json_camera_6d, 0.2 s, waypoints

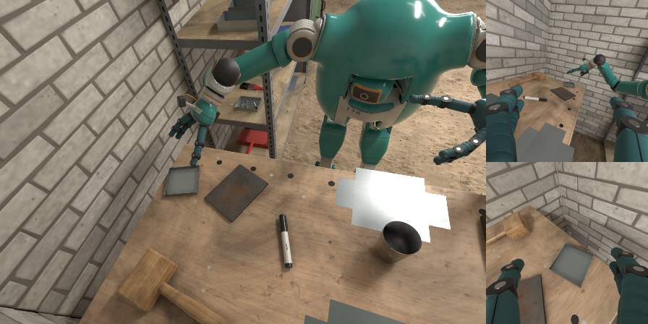R -167 -45 702, -53 80 28, -51 -57 65, 126, tips 0 -75 146, 12 74 147, -12 74 147. L 386 -74 507, -98 11 18, -1 -87 50, 126, tips 0 75 145, 12 -74 147, -12 -74 147. Camera 640, -14 -60 -79
{"right": {"position": [-0.167, -0.045, 0.702], "rotation": [-0.678, -0.200, -0.707, -0.508, -0.568, 0.648], "gripper": 0.126, "thumb": [0.000, -0.075, 0.146], "index": [0.012, 0.074, 0.147], "middle": [-0.012, 0.074, 0.147]}, "left": {"position": [0.386, -0.074, 0.507], "rotation": [-0.212, -0.486, -0.848, -0.005, -0.867, 0.498], "gripper": 0.126, "thumb": [0.000, 0.075, 0.145], "index": [0.012, -0.074, 0.147], "middle": [-0.012, -0.074, 0.147]}}

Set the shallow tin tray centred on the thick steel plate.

{"right": {"position": [-0.151, -0.036, 0.706], "rotation": [-0.744, -0.190, -0.641, -0.394, -0.649, 0.651], "gripper": 0.126, "thumb": [0.000, -0.075, 0.146], "index": [0.012, 0.074, 0.147], "middle": [-0.012, 0.074, 0.147]}, "left": {"position": [0.386, -0.074, 0.507], "rotation": [-0.212, -0.485, -0.849, -0.005, -0.868, 0.497], "gripper": 0.126, "thumb": [0.000, 0.075, 0.145], "index": [0.012, -0.074, 0.147], "middle": [-0.012, -0.074, 0.147]}}
